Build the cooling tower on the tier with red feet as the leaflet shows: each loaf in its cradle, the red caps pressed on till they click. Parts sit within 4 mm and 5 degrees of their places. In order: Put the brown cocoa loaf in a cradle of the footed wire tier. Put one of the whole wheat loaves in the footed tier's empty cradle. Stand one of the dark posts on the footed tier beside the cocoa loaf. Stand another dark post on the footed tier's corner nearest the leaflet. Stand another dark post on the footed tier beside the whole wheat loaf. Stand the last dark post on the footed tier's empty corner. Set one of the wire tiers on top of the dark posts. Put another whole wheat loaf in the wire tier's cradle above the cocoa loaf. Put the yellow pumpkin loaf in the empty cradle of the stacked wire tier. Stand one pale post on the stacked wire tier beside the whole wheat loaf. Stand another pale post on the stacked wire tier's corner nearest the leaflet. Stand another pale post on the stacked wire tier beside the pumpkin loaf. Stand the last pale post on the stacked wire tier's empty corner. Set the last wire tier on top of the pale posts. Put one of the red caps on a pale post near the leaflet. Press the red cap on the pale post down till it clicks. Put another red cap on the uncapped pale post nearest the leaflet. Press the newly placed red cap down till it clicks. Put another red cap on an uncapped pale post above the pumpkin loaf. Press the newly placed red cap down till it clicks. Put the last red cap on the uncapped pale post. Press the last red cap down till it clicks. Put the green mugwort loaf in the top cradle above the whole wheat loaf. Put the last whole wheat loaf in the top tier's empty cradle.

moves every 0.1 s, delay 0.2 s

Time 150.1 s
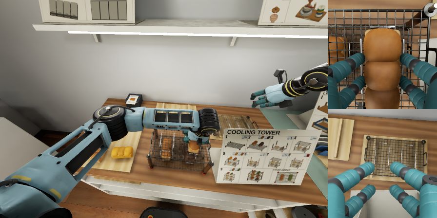C544 R608580347502585553600500498020t518482631i519518631m481518631r481482631e624541244 L536621323503596527599500489045t519531631i519469631m481470631r481531631e458567306 E506544

L499500499t500499500i500502500m500502500r500498500
Li500501500m500501500r500499500
L499500499t500501500i500499500m500499500r500501500
Lt500503500i500497500m500497500r500503500
Lt500506500i500495500m500495500r500505500
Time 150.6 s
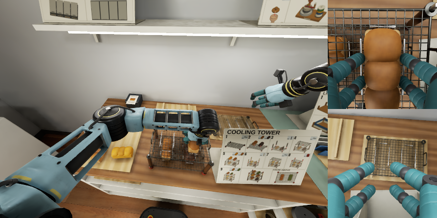C544 R608580347502585553600500498020t518482631i519518631m481518631r481482631e624541244 L536621323503596527599500489046t519531631i519469631m481469631r481531631e458567306 E506544

L499497499t500508500i500492500m500491500r500509500
L499486499r500507500
L497472499m500495500
L488458499
